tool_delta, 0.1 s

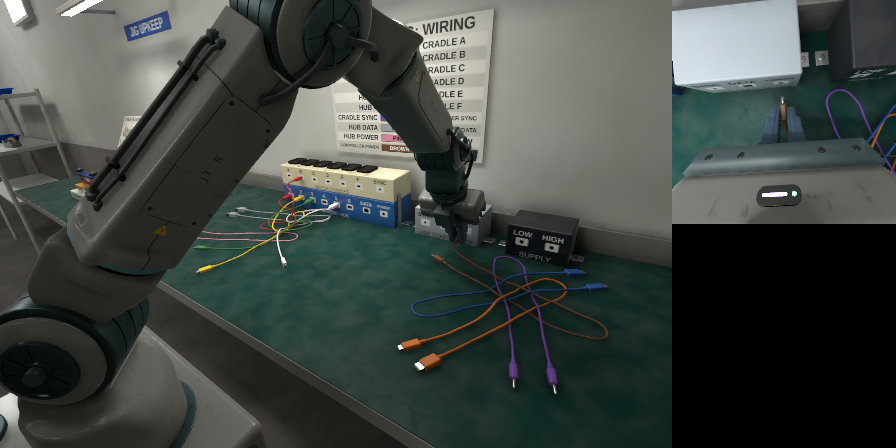R 223 339 658, 27 90 33, 78 0 -63, 10. Base. Camera 382, -4 40 92, 100 9 0

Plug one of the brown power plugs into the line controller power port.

R506500503500500500496 B500500500
